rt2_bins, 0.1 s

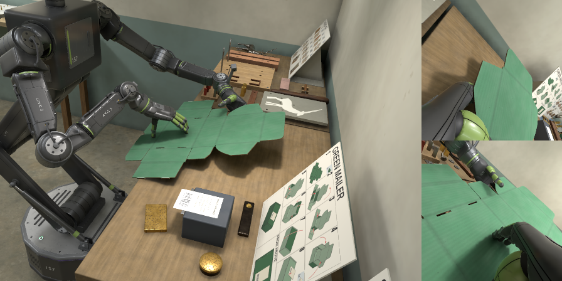R 443 -26 839, 22 11 -97, 88 41 25, 96, tips 15 -13 123, 21 106 124, 4 107 125, -13 107 122, -28 104 102. L 655 112 896, -2 -100 -4, -94 0 35, 96, tips 15 12 123, 21 -106 124, 4 -106 126, -13 -107 122, -28 -104 102. Base. Camera 776 -1059 1507, -14 83 -54, 97 23 10

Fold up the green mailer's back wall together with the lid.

0 126 126 128 121 141 128 0 128 129 128 128 128 128 128 128 128 128 128 128 128 128 128 127 128 130 128 128 128 0 128 128 128 128 128 128 128 128 128 128 128 128 128 128 128 128 128 128
